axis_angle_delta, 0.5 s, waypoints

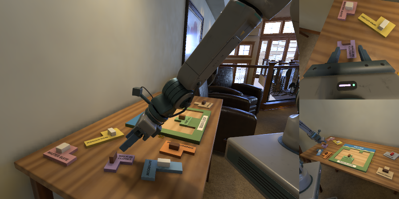R 179 571 79, 22 63 -74, 95 -33 1, 55. Camera -272 588 347, 94 -18 -27, -19 -98 1

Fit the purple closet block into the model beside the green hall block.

position: 0.4 4.6 -4.8; rotation: 0.31 -0.25 0.92 0.6
